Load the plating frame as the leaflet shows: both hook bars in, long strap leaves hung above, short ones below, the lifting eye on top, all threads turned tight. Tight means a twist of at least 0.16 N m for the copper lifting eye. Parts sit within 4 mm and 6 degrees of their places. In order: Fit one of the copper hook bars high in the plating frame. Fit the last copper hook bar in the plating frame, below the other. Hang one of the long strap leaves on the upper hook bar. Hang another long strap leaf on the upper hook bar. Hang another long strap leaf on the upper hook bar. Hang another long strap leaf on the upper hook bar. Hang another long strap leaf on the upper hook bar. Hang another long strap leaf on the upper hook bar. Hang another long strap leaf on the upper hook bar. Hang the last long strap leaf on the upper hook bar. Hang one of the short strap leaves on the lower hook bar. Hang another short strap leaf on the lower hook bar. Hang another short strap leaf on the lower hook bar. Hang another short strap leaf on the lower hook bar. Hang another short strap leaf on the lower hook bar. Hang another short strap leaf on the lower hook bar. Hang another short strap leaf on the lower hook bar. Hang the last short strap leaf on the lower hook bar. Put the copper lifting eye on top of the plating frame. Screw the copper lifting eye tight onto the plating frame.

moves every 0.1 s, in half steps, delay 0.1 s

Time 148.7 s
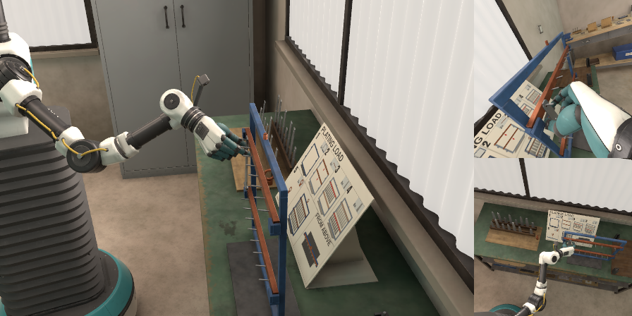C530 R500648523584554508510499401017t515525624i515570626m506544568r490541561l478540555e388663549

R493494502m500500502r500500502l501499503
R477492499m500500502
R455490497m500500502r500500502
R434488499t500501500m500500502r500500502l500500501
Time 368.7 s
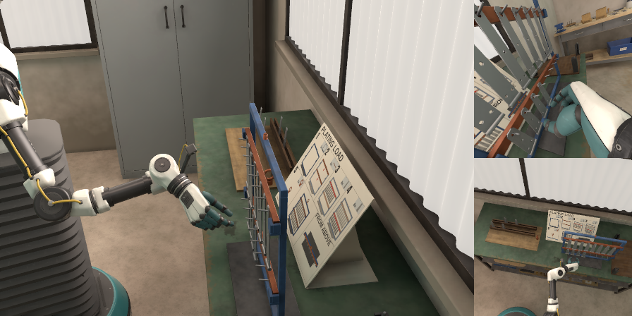C530 R488691509581559506509499400016t514524625i515569625m507543574r490540566l478539560e370684521

R481490618500500506500
R484490616
R484488616501500504500
R482490616499500504500
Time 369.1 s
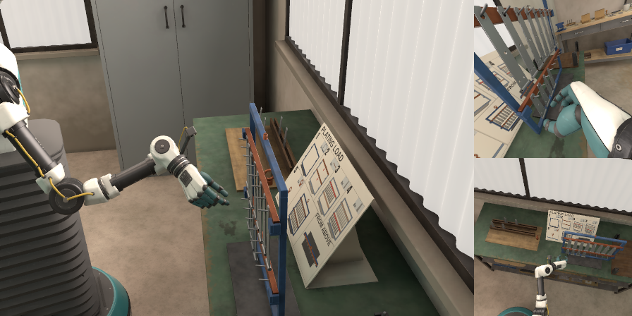C530 R485689531579561506508499400016t514524625i515569625m507543574r490540566l478539560e371690540

R482490616498500506500
R482490616
R483490614501498504500
R484492595501500504500
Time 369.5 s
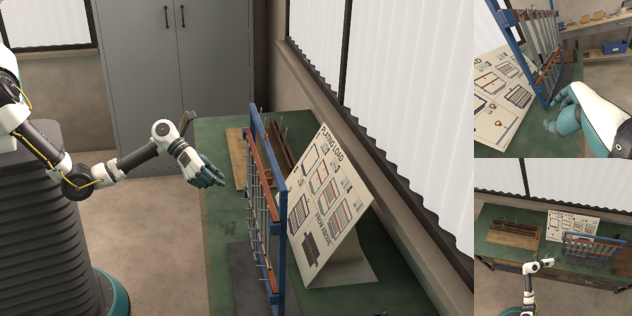C530 R482688554577564505508498400016t514524625i515569625m507543574r490540566l478539560e371691562

R489492572
R493494546499500502500
hold
R496496505
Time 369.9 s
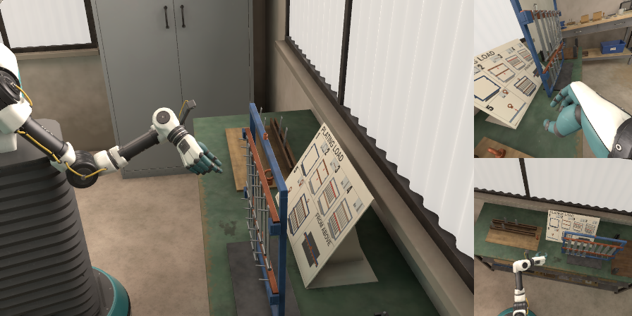C530 R480687568575566505508499400016t514524625i515569625m507543574r490540566l478539560e370689575

hold
hold
hold
B502501500
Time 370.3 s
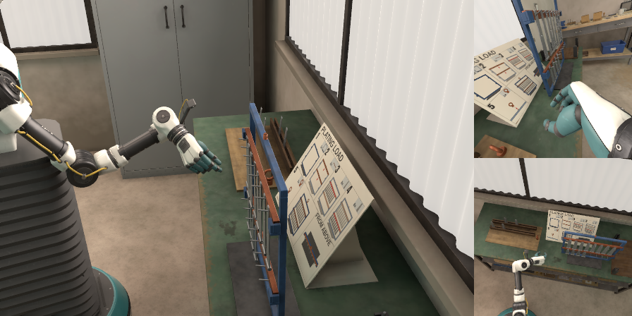C530 R479687570575566505508499400016t514524625i515569625m507543574r490540566l478539560e370689576

B506505500
B513510500
B520516500
B526521500
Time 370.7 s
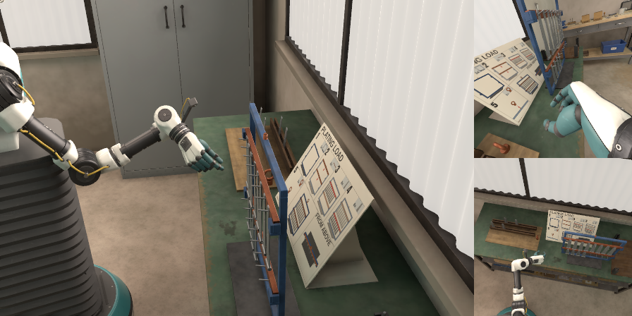C530 R481687573575566505508499400016t514524625i515569625m507543574r490540566l478539560e372689579

B532525500
B537529500
B541533500
B545535500
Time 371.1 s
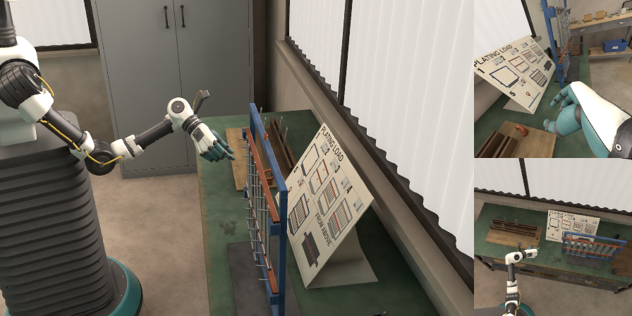C530 R491687590575566505508499400016t514524625i515569625m507543574r490540566l478539560e380689593

B548537500
B549539500
B550539500
B549538501
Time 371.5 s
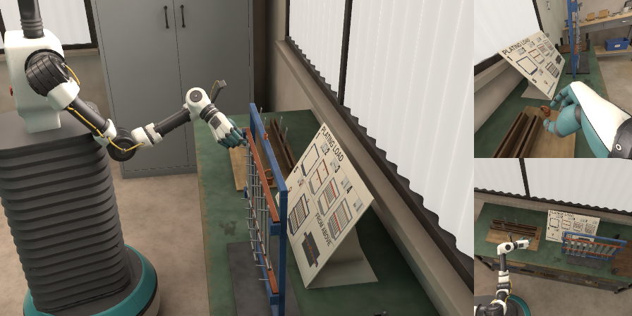C530 R504687612575566505508498400016t514524625i515569625m507543574r490540566l478539560e393689615

B548538501
B546537500
B542533500
B537529500
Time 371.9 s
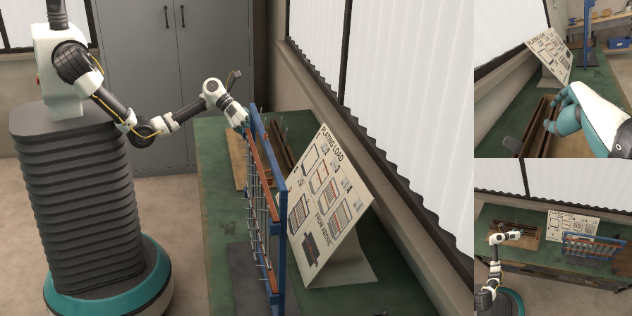C530 R517687635575566505508498400016t514524625i515569625m507543574r490540566l478539560e406689638

B533526500
B527522500
B521516500
B514511500
